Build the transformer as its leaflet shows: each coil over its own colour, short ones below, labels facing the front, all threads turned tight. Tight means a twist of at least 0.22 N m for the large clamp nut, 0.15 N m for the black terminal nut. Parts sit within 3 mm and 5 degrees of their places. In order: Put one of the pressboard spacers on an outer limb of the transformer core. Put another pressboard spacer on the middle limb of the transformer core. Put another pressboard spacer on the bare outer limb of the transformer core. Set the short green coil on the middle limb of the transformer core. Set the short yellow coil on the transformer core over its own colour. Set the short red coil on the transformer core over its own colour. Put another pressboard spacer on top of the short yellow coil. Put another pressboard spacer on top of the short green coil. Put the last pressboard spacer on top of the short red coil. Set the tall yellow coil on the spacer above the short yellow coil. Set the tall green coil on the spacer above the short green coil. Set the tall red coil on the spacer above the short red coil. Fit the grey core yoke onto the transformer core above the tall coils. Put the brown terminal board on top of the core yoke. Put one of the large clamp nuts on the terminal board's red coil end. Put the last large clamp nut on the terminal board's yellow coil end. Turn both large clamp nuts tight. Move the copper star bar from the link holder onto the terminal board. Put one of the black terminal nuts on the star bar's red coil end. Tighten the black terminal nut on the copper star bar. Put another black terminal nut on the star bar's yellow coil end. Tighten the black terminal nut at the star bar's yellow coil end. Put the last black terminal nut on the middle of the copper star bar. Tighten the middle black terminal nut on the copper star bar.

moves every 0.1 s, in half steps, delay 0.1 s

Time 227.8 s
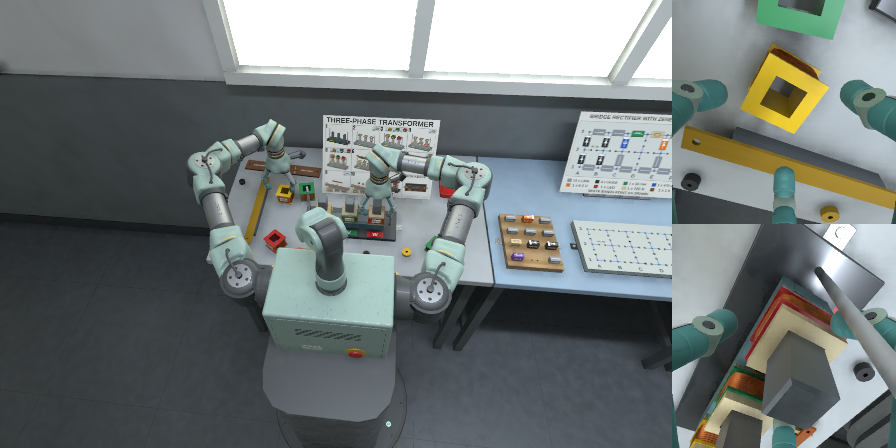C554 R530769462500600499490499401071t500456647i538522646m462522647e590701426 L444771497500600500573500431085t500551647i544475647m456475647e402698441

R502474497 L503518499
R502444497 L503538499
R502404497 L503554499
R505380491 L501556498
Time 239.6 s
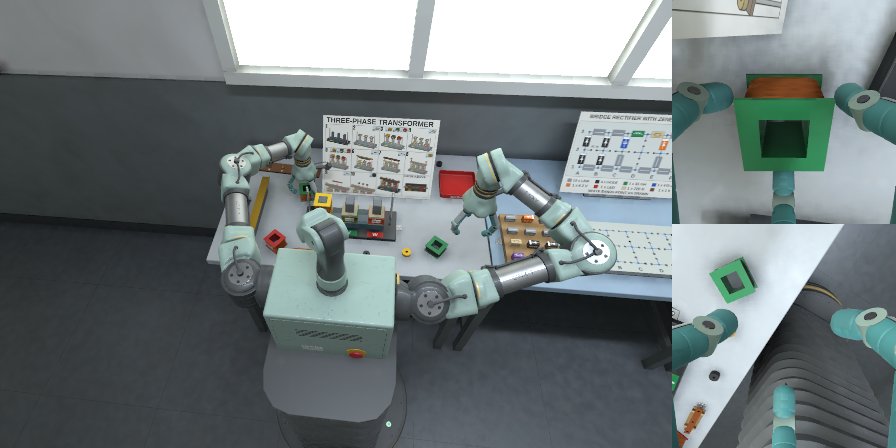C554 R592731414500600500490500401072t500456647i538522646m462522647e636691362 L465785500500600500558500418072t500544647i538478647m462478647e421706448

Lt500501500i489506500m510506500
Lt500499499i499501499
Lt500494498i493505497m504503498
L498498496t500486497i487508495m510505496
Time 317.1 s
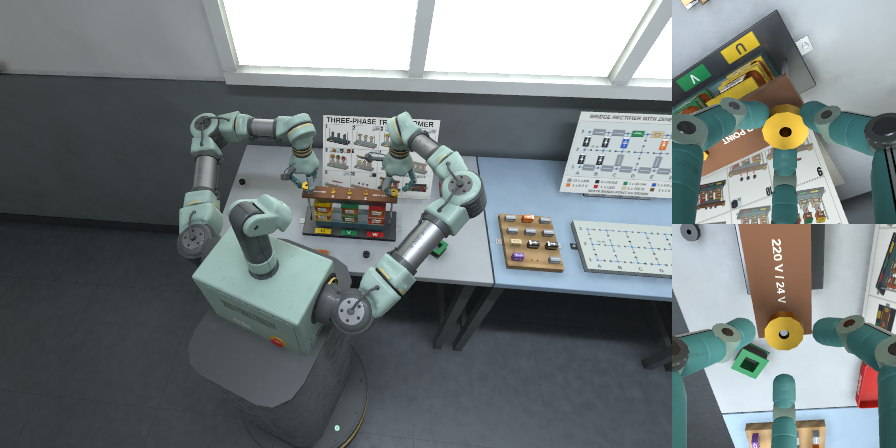C554 R542738458500600500566500575046t500469647i527516647m473516646e570673393 L471743467499600499401499512025t500521646i518490645m482490646e402691475

L499508499
L499504499
hold
hold
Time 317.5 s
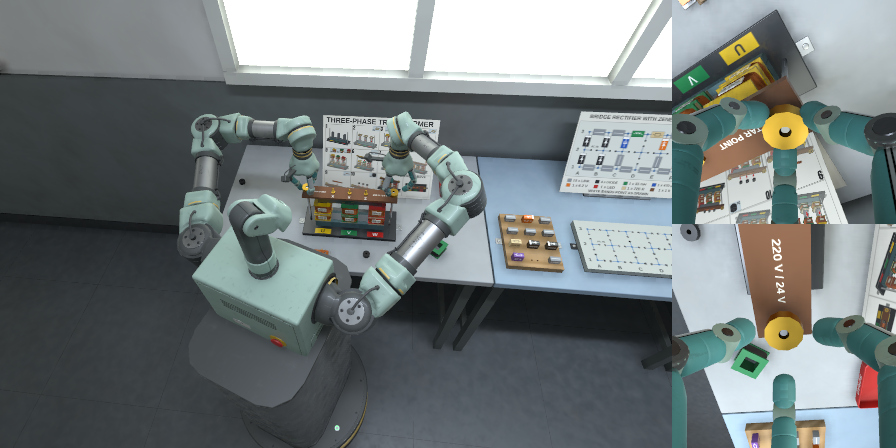C554 R542738458500600500566500575046t500469647i527516647m473516646e570673393 L471744467499600499401499512025t500521646i518490645m482490646e402692476

R498504496500488500500
R499510499500476500500
R499518499500462500500
R499522499500454500500
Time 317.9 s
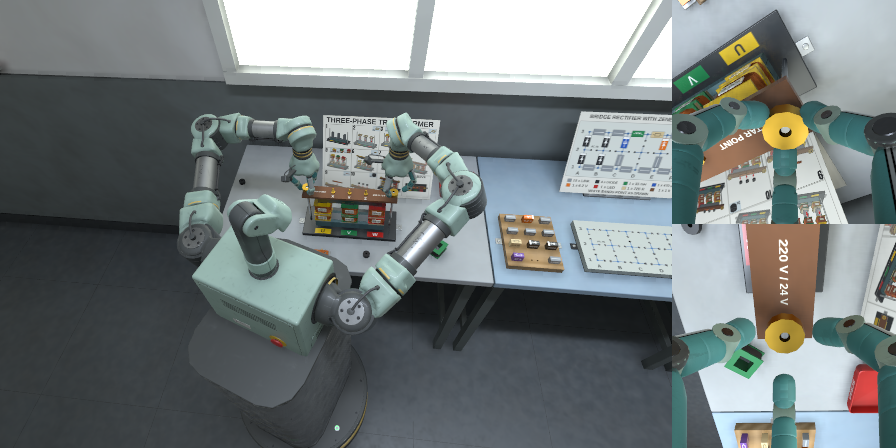C554 R542739458500600500559500581046t500469647i527516647m473516646e570674393 L471744467499600499401499512025t500521646i518490645m482490646e402692476

R498524496500462500500
R498524496500478500500t500505500i496498500m503498500
R499516499500490500500t500512500i490494500m510494500
R499506499t500512500i490494500
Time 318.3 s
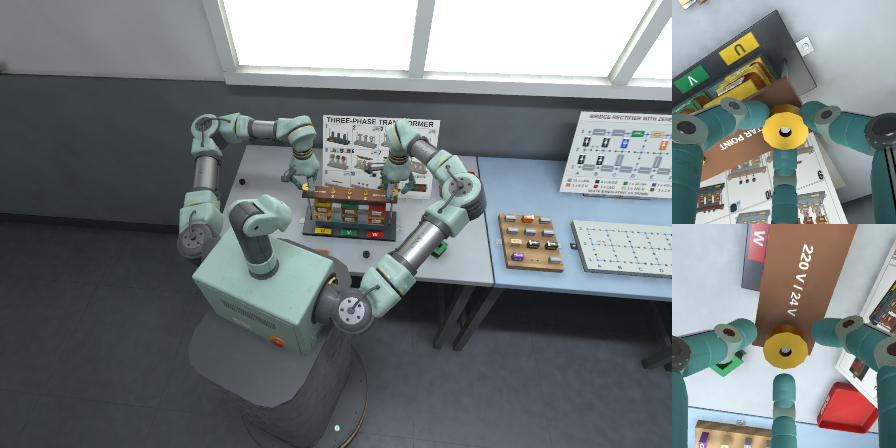C554 R542744458500600500540500592042t500472647i525515647m474515646e571676394 L471744467499600499401499512025t500521646i518490645m482490646e402692476

Rt500506500i495497500m509495500
Rt500500499m504497500
Rt500505498i495497497m503498498
Rt500510496i488493494m509495495
Rt500512495i487492493m511494494
Rt500511496
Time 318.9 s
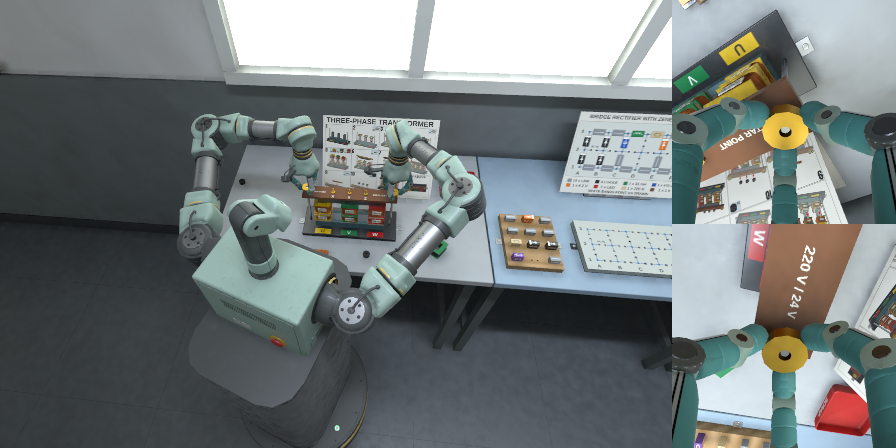C554 R542744458500600500539500592026t500479647i518511646m482510646e571677394 L471744467499600499401499512025t500521646i518490645m482490646e402692476

hold
Ri487492494
Rm511494495 Lt500489495i490508495
Rt500511495m512493494
Ri486491493
Rt500512495
Rm513493494
R499496499500526500500i485490493 L500498497500526500500t500488495i489509494
R499496499500572500500i485490492m513493493 L498498496500570500500
R499496499500612500500t500513494 L498498496501608501500
R500496497500630500500i484490491m514492492 L497498497501626501500
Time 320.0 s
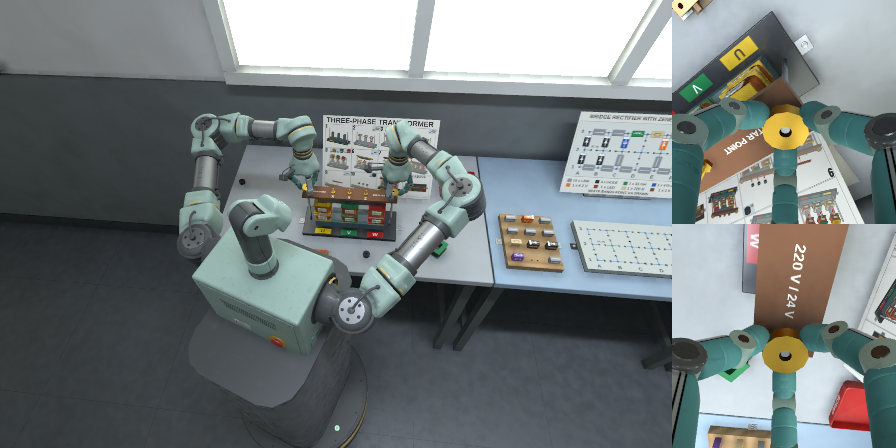C554 R542744458500600499555501584025t500480647i518510647m482510646e571677394 L471744467499600499404499529025t500521646i518490646m481491646e402691475

R500496497501634499500t500514494i483490491m515492492 L497498497500630500500
R501496499501634499500 L497498497500630500500
R501496499500634500500 L497498497500630500500
R501496499501634501500 L499498499500630500500
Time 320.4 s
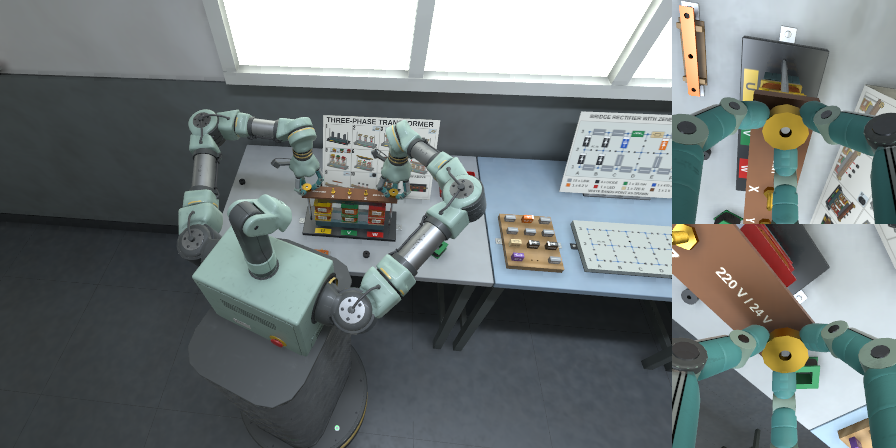C554 R542744458500600500599500515024t500480647i518510646m483510646e572679394 L470744467498600501456499590025t500521646i518490646m481491646e401686474

R503496497500636500500 L499498499500630500500
R501496496500636500500 L499498499500630500500
R501496496500636500500 L499498499501630501500
R501496496500634500500 L499498499501630501500
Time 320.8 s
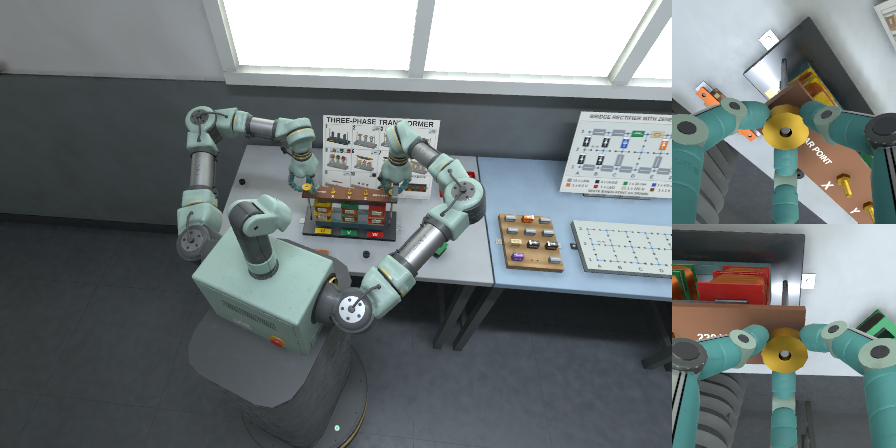C554 R542744458499600500575501434024t500480647i518510646m483510646e573681394 L470744467500600502537499593025t500521646i517490645m481491646e401683473

R501498496500634500500 L499498499500630500500t500488494i490510494m513507494
R501498496499634501500 L499498499500630500500
R501496496499634501500 L499498499500630500500
R500496494499636501500 L500498497500630500500
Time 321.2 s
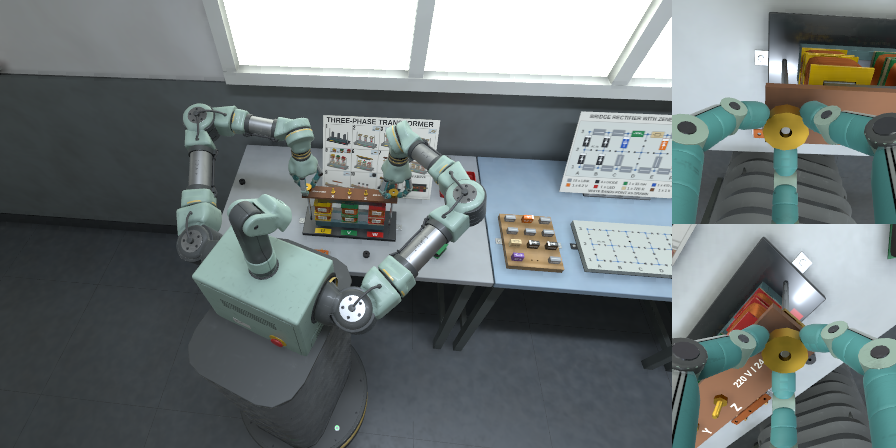C554 R542745459500600501499501400024t500480647i518510646m483510646e573683394 L470744467501600502594499534025t500521646i517490645m481491646e400680472

R500498494497636500500 L499498499500630500500
R500498494497636500500 L500498497500630500500
R500496494500634500500 L500498497501630499500
R498496493500634500500 L500498497501630499500
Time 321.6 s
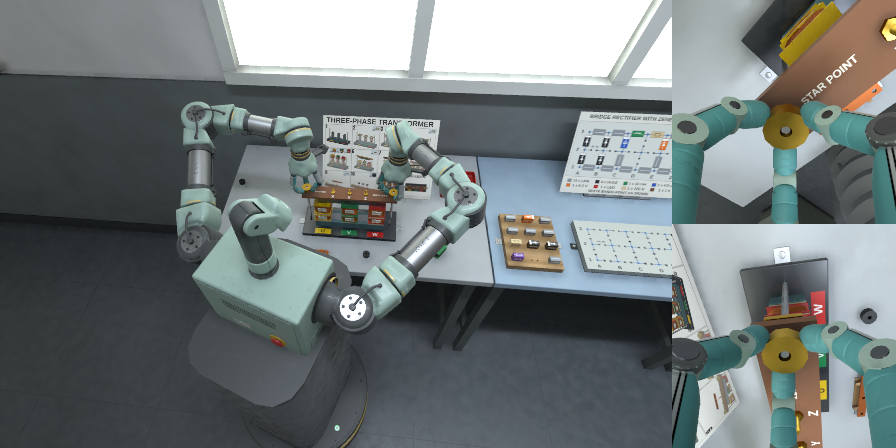C554 R542745459500600500423500436024t500480647i518510646m482510646e574686395 L470744467502600501588499453025t500521646i518491645m482490645e399678472

R498496493500634500500i484489491 L500498497500630500500
R498496496499634501500 L501498499500630500500
R498498496499634501500 L500498497500632500500
R498496496499634501500 L500498497500632500500
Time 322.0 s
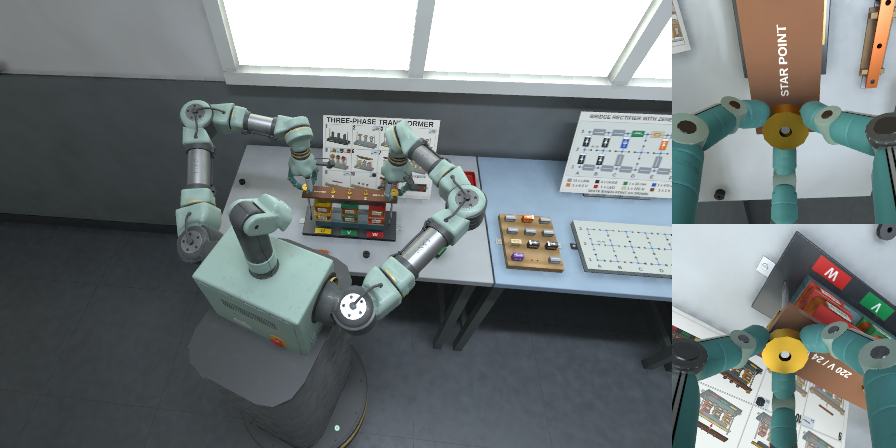C554 R542745459500600501401500517024t500480647i518510646m482510646e575689395 L470744467502600499525499403025t500521645i518491646m482490645e399676471

R498496496500634500500t500507497i492494496m508496497 L501498496501630501500t500494497i494505497m506504497e513486495
R497498497501634501500t500499500i499500500m500499500 L501498496500630500500t500501500i499500500m500501500
R497496497501608501500t500498500i501501500m499500500 L500498497500606500500t500502500i501499500m499499500
R497498497500564500500t500498500i502501500m498501500 L498498496500562500500t500502500i503499500m498498500
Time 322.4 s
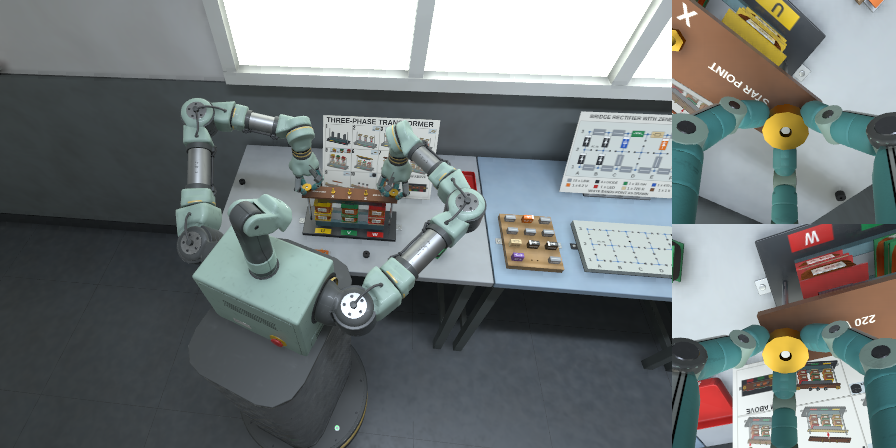C554 R542745458500600500449500586026t500479647i519511647m482511646e575693396 L471744467501600499444499417026t500522646i518490646m481490646e401674470

Rt500497500i503502500m497502500 Lt500503500m498498500
R499498499t500494500i504503500m495503500 L499498499t500502500i502500500
Rt500495500i503502500 Lt500501500i502499500
Rm498501500 Lt500501500i502498500m498499500
